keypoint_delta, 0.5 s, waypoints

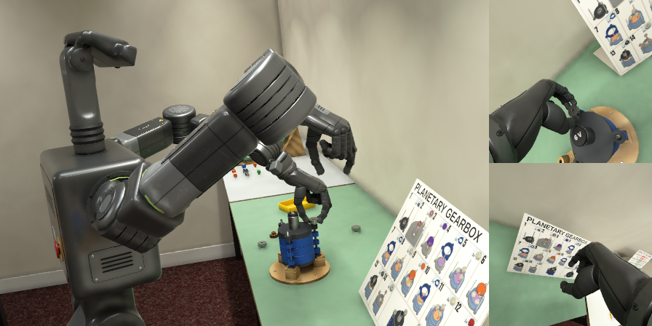R 140 275 967, 0 100 0, 94 0 -33, 21, tips 15 22 124, 15 72 126, 6 44 74, -10 40 66, -22 39 59. L 122 487 1264, 0 100 0, -100 0 1, 19, tips 16 -27 124, 24 -62 126, 6 -61 126, -10 -40 61, -21 -40 55. Base. Camera 628, -3 24 97, 99 12 0

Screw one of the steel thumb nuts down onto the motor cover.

R500501500504499498496499500t500500500i500499500m500500500r500500500l500499499 L501500500521501516478500484t499490498i498507498m500506498r500499496l500500497 B500500500
